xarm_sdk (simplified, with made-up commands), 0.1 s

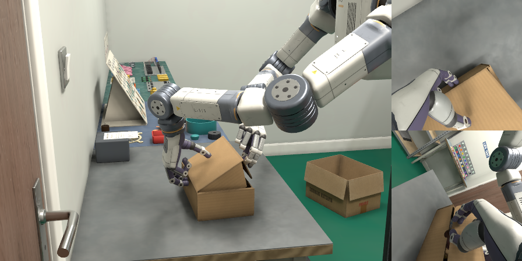R 399 16 103, 42 31 -85, -13 95 27, 20, tips 17 37 120, 23 70 124, 7 73 123, -10 41 63, -21 40 56. L 537 24 98, -74 -24 -63, -65 0 76, 78, tips 15 0 125, 23 -93 125, 6 -95 125, -10 -40 66, -21 -39 60. Base. Camera 644 1303 582, -8 -95 -28, -100 9 -2
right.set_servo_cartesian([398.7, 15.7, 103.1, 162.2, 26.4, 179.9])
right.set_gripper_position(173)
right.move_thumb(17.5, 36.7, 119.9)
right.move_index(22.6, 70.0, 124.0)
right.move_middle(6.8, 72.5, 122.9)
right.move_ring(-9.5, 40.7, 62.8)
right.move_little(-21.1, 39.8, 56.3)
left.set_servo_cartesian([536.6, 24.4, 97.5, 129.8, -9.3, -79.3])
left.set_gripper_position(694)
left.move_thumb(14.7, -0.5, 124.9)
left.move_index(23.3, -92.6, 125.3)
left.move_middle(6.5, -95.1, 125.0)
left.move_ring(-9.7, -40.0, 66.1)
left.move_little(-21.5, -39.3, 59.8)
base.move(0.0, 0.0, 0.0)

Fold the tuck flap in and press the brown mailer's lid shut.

right.set_servo_cartesian([409.0, 14.1, 109.9, 157.4, 29.7, 165.9])
right.set_gripper_position(438)
right.move_thumb(14.4, 13.8, 124.2)
right.move_index(24.1, 77.4, 125.1)
right.move_middle(6.3, 78.8, 125.7)
right.move_ring(-9.5, 40.7, 65.4)
right.move_little(-21.4, 38.9, 58.9)
left.set_servo_cartesian([535.0, 24.6, 97.4, 130.5, -9.5, -79.4])
left.set_gripper_position(564)
left.move_thumb(15.0, -0.9, 124.9)
left.move_index(23.4, -90.3, 125.8)
left.move_middle(6.5, -89.0, 125.0)
left.move_ring(-9.7, -40.2, 66.1)
left.move_little(-21.1, -39.4, 60.0)
base.move(0.0, -0.1, 0.0)
